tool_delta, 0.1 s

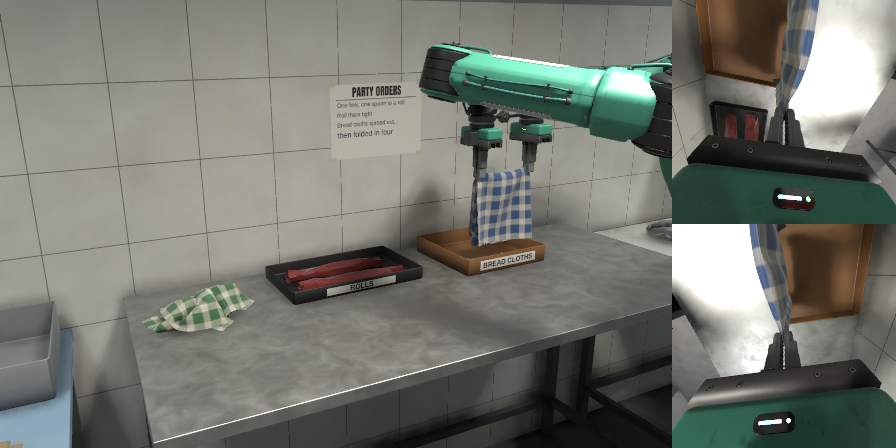R 525 285 1553, 1 100 0, -45 0 89, 4. L 371 285 1477, 0 100 0, 44 0 -90, 5. Base. Camera 567, -1 27 96, 100 3 0

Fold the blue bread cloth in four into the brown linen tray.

R501500500500500500501 L499500500500500500501 B502481500
